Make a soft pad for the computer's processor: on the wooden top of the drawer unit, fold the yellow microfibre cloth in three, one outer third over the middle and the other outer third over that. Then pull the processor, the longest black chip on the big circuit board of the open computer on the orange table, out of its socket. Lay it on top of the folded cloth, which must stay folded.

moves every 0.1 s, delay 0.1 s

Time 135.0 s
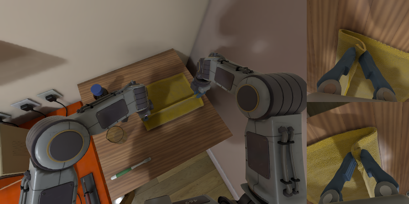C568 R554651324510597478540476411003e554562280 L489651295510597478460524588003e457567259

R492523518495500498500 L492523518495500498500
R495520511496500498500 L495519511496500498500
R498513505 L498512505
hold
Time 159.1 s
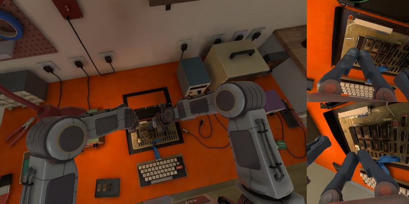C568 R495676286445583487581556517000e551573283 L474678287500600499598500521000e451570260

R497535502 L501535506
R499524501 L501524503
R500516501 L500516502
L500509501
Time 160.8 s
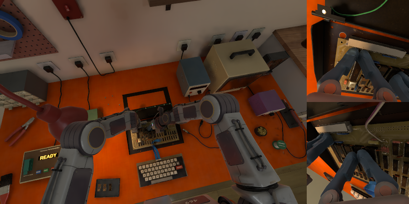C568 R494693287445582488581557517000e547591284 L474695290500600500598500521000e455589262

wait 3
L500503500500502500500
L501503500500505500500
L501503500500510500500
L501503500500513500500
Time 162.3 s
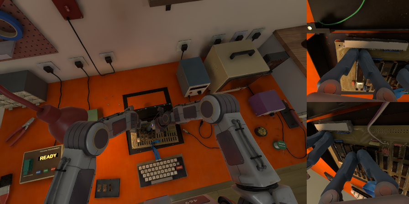C568 R494693287444582488580557517000e548592284 L474695291500600499600500492000e458588262

L502503495493510498500
L502503495494509498500
hold
hold
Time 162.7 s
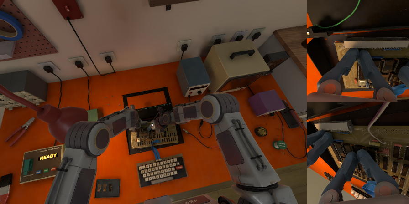C568 R494693287444582488580557517000e548592284 L474695291501600494599498486000e458589262

R501507500 L502504496
hold
hold
L501504496501501500524
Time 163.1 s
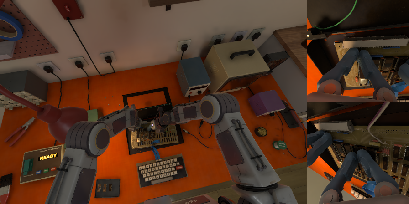C568 R494693287444582488580557517000e548592284 L474695291502600492599497483000e458589262

L501503497503499501500
R500506500 L500501499505497501500
R500505500 L500498500507495502500
R500500500 L500494501506494501500
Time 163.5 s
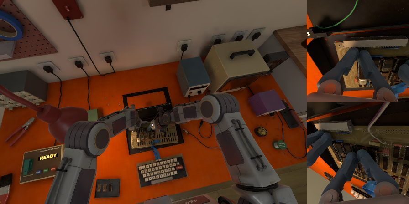C568 R494693287445582488581557517000e548591284 L474694291501600497599499486002e458588262

R499495500501500500500 L501491500504493501500
R498490500501497501500 L501490497503493501500
R496486500500493503500 L502489496504493500500
R493489503500487504500 L503492495507493500500
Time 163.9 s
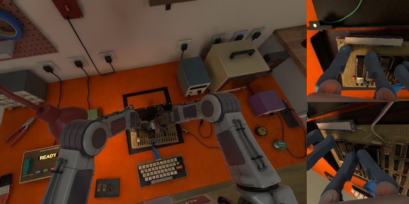C568 R494691287444582487580557518000e547590284 L474691291500600501600500493024e458585262

R491494505501482506500 L503496494509493500500
R489498504501479507500 L504500491511493500500
R488500504501477508500 L504501491512493500500e494498500
R488500505501476509500 L504502491512493500500e491504501
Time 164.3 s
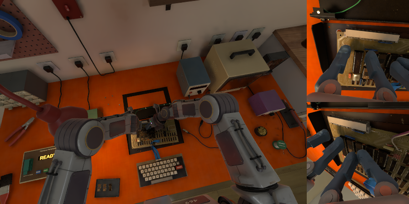C568 R490688289443578475569562536000e546592284 L475690288499599513600501502024e457581262

R488500505500476509500 L504502491512494500500e493505501
R488500505500476509500 L504502491512494501500e499506501
R487501504501478508500 L504502491512494501500e500508501
R484502503501482506500 L503503493510495500500e498510501
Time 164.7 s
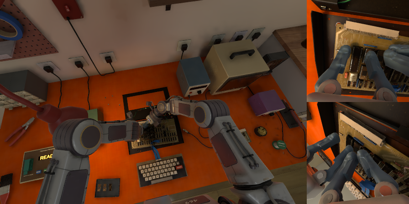C568 R486689290444572460551568552000e544602282 L477691285497596526600501509024e455583262

R479503501501488504500 L501504495507496500500e497510501
R473504499500493503500 L500505497e498509501
R470505497 L500505499e499507501
R475508497 L500505499e498506501
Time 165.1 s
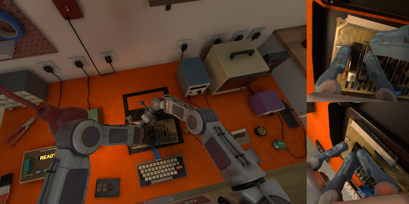C568 R480689290446570454542570558000e541609279 L477692284496595532599500513024e454585262

R482510497
R490511498 L500502500
R496509498
R499506497
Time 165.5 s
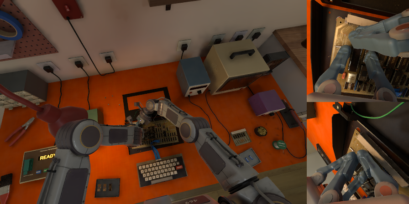C568 R474692289446570453541570558000e536618272 L477692284496595532599500513024e454586263

R500503497
R500499497
R500495497
R501492497
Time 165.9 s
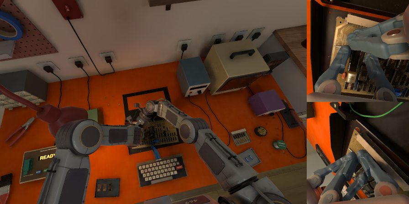C568 R474693288446570454541570558000e536616273 L477692284496595532599500513024e454586263

R501490496
R501491496
R501492496
hold
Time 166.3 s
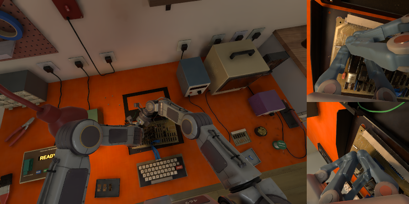C568 R474690288446570454541570558000e537612276 L477692284496595532599500513024e454586262

hold
hold
hold
L500502500500500500489
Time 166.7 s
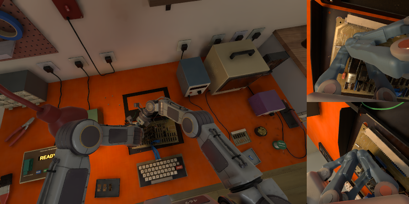C568 R474689287446570454541570558000e537610277 L477692284496595532599500513024e454586262

hold
hold
hold
hold
hold
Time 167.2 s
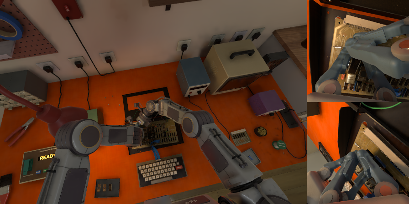C568 R474689287446570454541570558000e537610277 L477692284497595532599499513016e453586262

hold
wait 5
R500500501
R500499503
R503498506 L499500499
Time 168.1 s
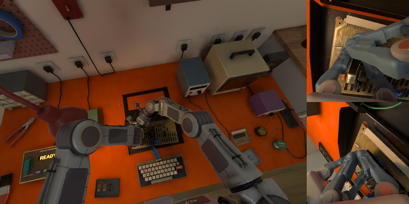C568 R474689287446570454541570558000e537610277 L477692284497595532599499513015e453586262

R506497509 L499498499
R511495510 L500495498
R516493510 L500491498499500501500
R523489508 L501486498495500500500
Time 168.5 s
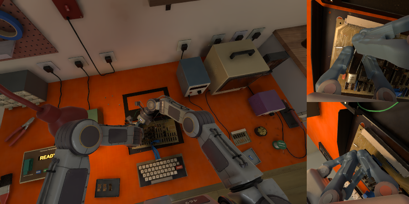C568 R476688290446570454541570558000e539609278 L477691284496595532599500513015e453585263

R529484506 L500482499490500499500
R534479502 L500477499484500498500
R538475500 L500474500480500498500
R541471501500502498500 L502470502480500498500
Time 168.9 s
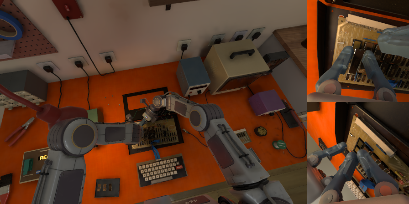C568 R486683292446570454542570558000e545598283 L477686283497598521599500513015e451579262

R543467504500504496500 L505466505481501498500
R544460510501507493500 L510461510487502498500
R545456515501511490500 L514457515492502499500
R545452519501513487500 L517454519496503499500
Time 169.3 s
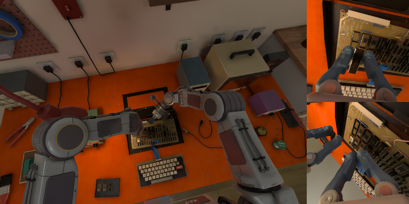C568 R498673293446573457546568557000e550585285 L478676285499600503599500512015e450573261

R546451522501515486500 L518453521498503500500
R546449523501516485500 L519452522499503500500
R546449523501516485500 L519452522500503500500
R546449523501516485500 L520452522500503500500
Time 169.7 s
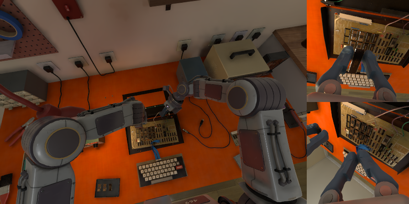C568 R514655301452582468566558548000e558561280 L485659292500600500600500509015e455563258

R547449523501516485500 L520452522500503500500
R547449524501516485500 L520452523500503500500
R547449524501516485500 L519452523500503500500
R546450523501516485500 L519453522500503500500
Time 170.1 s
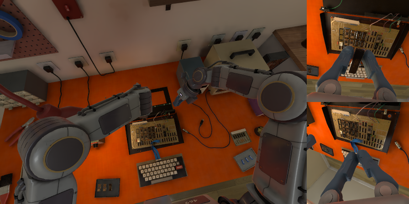C568 R527641308460588476581546537000e562550275 L490645298500600500600500506015e460558255

R544452522501515486500 L518456520500503500500
R536461518501512488500 L515464516500503500500
R526471513501509491500 L511474512
R515484508 L506485507
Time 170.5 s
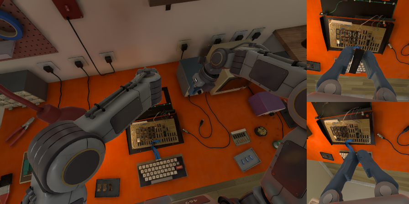C568 R541626315470594483592533523000e565542268 L496630305500600500600500502015e468556252

R507492504
R503498502500501499500
L500500501
R500500500
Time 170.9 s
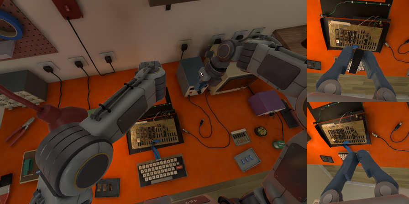C568 R545621317474595485594529519000e566540266 L497626307500600500600500501015e470556252

hold
B500499500
B501496499
B502492499
B503488498
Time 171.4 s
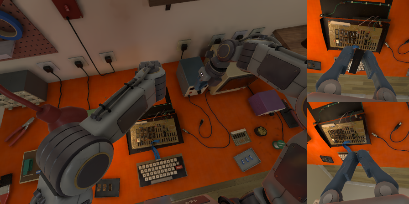C568 R545622317474595485594529519000e566540266 L497627307500600500600500501015e471556252

B504485498
B505481497
B506476497
B506472496
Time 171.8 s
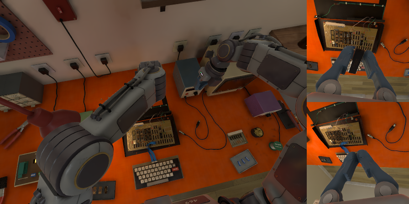C568 R545622317474595485594529519000e566540266 L497627307500600500600500501015e471556252

B507469495
B508466495
B509462495
B510458494
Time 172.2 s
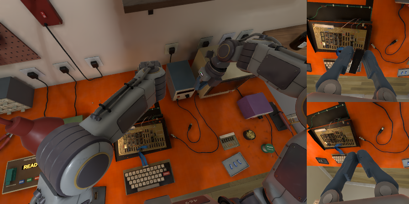C568 R545622317474595485594529519000e568540267 L497627307500600500600500501015e473556253

B511455493
B512452493
B512449492
B513446492
